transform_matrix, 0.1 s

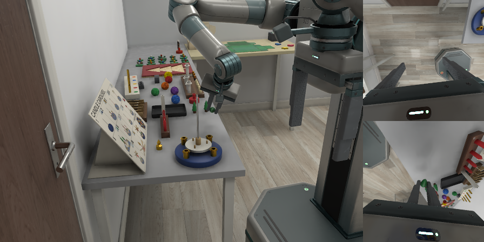R 422 -158 77, -1 -60 -80, 84 -44 32, 21. L 414 442 260, 0 0 -100, 0 -100 0, 128. Base. Camera 766 892 541, -18 -89 -42, -97 22 -4
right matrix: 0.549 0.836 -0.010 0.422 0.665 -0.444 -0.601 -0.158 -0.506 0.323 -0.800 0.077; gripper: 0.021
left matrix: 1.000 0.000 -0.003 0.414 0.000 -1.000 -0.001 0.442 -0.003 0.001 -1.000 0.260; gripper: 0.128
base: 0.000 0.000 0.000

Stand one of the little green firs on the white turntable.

right matrix: 0.661 0.744 0.097 0.433 0.672 -0.531 -0.516 -0.130 -0.332 0.406 -0.851 0.084; gripper: 0.000
left matrix: 1.000 0.000 -0.001 0.414 0.000 -1.000 0.000 0.441 -0.001 0.000 -1.000 0.260
